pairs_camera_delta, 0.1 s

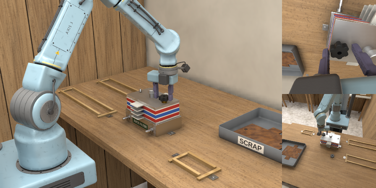R 100 10 1388, 5 94 35, -83 -15 53, 47. Base. Camera 634, -5 -94 -35

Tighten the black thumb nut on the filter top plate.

position x=+5 y=-3 z=+7 rotation rx=-1.7 ry=-23.4 rz=-8.8 | base forward=+0 left=+0 turn_left=+0.0
